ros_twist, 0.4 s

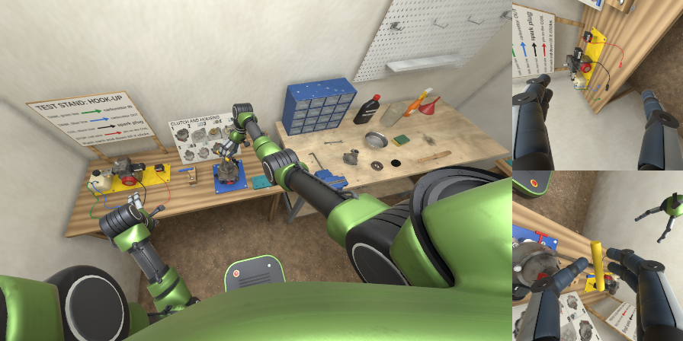R 638 31 1141, -46 66 -59, -33 48 81, 26, tips 0 -22 145, 12 21 146, -12 21 146. L 426 385 1147, 69 33 -65, -58 -28 -76, 126, tips 0 75 145, 12 -74 147, -12 -74 147. Base. Head -12 58. Camera 102 -13 1834, 52 -11 -85, -21 -98 0

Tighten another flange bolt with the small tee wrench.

right_twist: {linear: {x: -0.001, y: 0.001, z: 0.000}, angular: {x: 0.00, y: 0.00, z: 0.00}}
right_gripper: {position: 0.018}
right_thumb: {thumb_x: 0.000, thumb_y: 0.013, thumb_z: 0.000}
right_index: {index_x: 0.000, index_y: -0.010, index_z: 0.000}
right_middle: {middle_x: 0.000, middle_y: -0.010, middle_z: 0.000}
left_twist: {linear: {x: 0.000, y: 0.000, z: 0.000}, angular: {x: 0.00, y: 0.00, z: 0.00}}
left_gripper: {position: 0.126}
left_thumb: {thumb_x: 0.000, thumb_y: 0.000, thumb_z: 0.000}
left_index: {index_x: 0.000, index_y: 0.000, index_z: 0.000}
left_middle: {middle_x: 0.000, middle_y: 0.000, middle_z: 0.000}
cmd_vel: {linear: {x: 0.000, y: 0.000}, angular: {z: 0.000}}
head: {pan: 0.00, tilt: 0.00}
